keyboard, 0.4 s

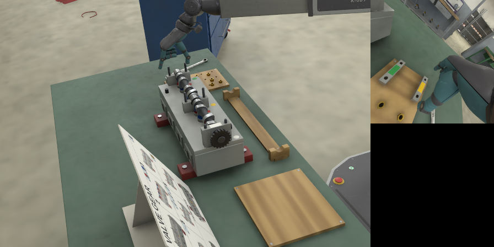R -137 790 1626, 0 100 0, -97 0 -25, 61, tips 15 -7 122, 15 101 119, 7 36 86, -8 31 79, -18 32 70. Base. Camera 850, -6 55 83, 99 12 0

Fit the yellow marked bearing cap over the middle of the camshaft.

> d1 f25 w1 x1
